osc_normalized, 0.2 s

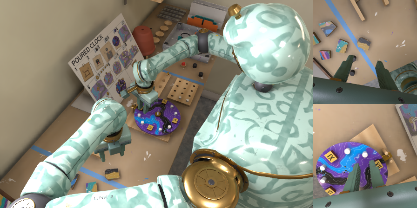R 430 -98 84, 0 -1 -100, 98 -18 0, 21. L 365 173 157, 1 0 -100, -56 -83 -1, 50. Base. Camera 79 463 867, 31 -59 -75, -84 -54 9

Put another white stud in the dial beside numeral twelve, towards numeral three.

[-0.109, -0.225, 0.068, 0.000, 0.000, 0.000, 0.61, 0.000, 0.000, 0.000, 0.000, 0.000, 0.000, 0.09, 0.000, 0.000, 0.000]
